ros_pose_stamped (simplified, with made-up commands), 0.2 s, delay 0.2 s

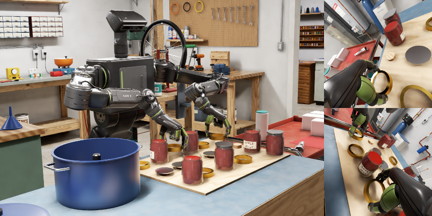R 394 -64 935, 1 0 -100, 76 65 0, 65, tips 15 7 125, 24 87 126, 6 87 125, -9 40 62, -21 40 56. L 410 215 929, -1 0 -100, -75 -67 1, 65, tips 15 -8 124, 24 -88 125, 6 -88 125, -10 -40 61, -21 -40 54. Base. Camera 1518 -1282 1383, -69 71 -17, 72 69 -3
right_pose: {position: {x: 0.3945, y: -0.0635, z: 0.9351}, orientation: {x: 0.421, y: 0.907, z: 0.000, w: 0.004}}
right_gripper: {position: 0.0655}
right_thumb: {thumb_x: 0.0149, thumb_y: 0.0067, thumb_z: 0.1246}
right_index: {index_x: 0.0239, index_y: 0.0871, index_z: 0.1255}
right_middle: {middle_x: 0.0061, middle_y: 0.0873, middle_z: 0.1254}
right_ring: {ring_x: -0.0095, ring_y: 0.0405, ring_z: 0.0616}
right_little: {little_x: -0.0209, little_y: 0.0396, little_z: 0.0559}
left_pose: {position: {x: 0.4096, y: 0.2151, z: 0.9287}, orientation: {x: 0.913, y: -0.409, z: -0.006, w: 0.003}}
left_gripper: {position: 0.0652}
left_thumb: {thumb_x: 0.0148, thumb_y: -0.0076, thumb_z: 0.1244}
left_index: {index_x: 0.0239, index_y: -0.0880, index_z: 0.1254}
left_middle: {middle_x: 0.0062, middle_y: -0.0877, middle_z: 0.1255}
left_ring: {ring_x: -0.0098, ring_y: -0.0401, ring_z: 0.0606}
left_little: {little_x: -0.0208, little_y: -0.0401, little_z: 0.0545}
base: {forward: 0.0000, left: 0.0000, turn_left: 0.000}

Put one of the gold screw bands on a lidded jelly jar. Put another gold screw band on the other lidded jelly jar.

right_pose: {position: {x: 0.4323, y: -0.0629, z: 1.0051}, orientation: {x: 0.384, y: 0.923, z: -0.004, w: 0.002}}
right_gripper: {position: 0.0510}
right_thumb: {thumb_x: 0.0153, thumb_y: 0.0169, thumb_z: 0.1246}
right_index: {index_x: 0.0230, index_y: 0.0813, index_z: 0.1255}
right_middle: {middle_x: 0.0061, middle_y: 0.0817, middle_z: 0.1250}
right_ring: {ring_x: -0.0096, ring_y: 0.0414, ring_z: 0.0573}
right_little: {little_x: -0.0211, little_y: 0.0406, little_z: 0.0526}
left_pose: {position: {x: 0.4918, y: 0.2202, z: 0.9941}, orientation: {x: 0.932, y: -0.363, z: -0.006, w: 0.000}}
left_gripper: {position: 0.0507}
left_thumb: {thumb_x: 0.0160, thumb_y: -0.0182, thumb_z: 0.1242}
left_index: {index_x: 0.0235, index_y: -0.0823, index_z: 0.1255}
left_middle: {middle_x: 0.0063, middle_y: -0.0829, middle_z: 0.1251}
left_ring: {ring_x: -0.0098, ring_y: -0.0413, ring_z: 0.0567}
left_little: {little_x: -0.0207, little_y: -0.0400, little_z: 0.0529}
base: {forward: 0.0000, left: -0.0002, turn_left: 0.000}
